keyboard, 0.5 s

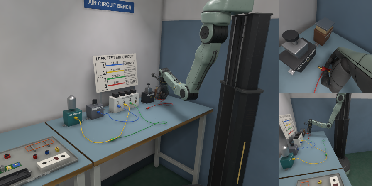R 171 547 1705, -39 91 -12, 60 35 72, 0, tips 21 42 128, 24 68 131, 8 54 75, -14 51 68. Base. Camera 1413, 1 28 96, 100 -3 0

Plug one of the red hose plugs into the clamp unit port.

> a15 f3 w11 k3 e8 l4
